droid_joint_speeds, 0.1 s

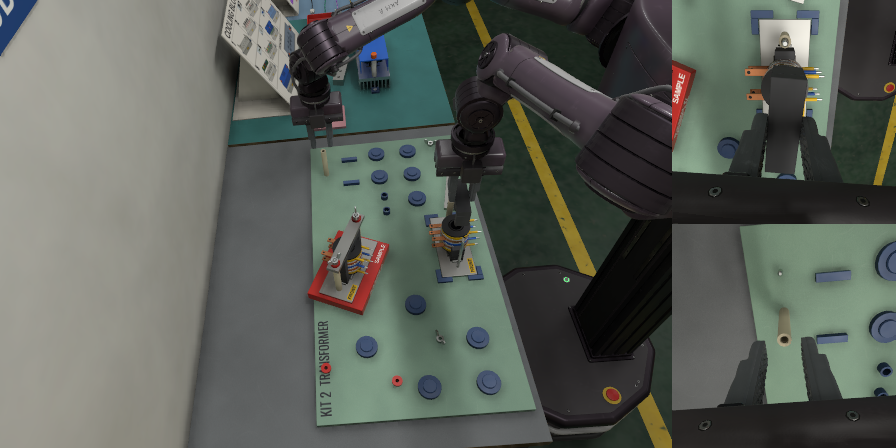R joints 109 14 -138 49 -67 41 35, 652 -245 904, 0 0 -100, -100 -1 0, 27. L joints 126 15 -109 113 -68 29 -87, 386 5 968, 0 0 -100, -100 8 0, 26. Torso joints 659. Base. Camera 587 587 1659, 4 -61 -79, -100 4 -9

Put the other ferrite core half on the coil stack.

[0.01, 0.01, 0.01, 0.02, 0.00, -0.01, 0.01, 0.75, -0.21, -0.06, -0.09, 0.01, 0.09, -0.26, 0.22, 0.86, 0.001, 0.000, 0.000, 0.00]
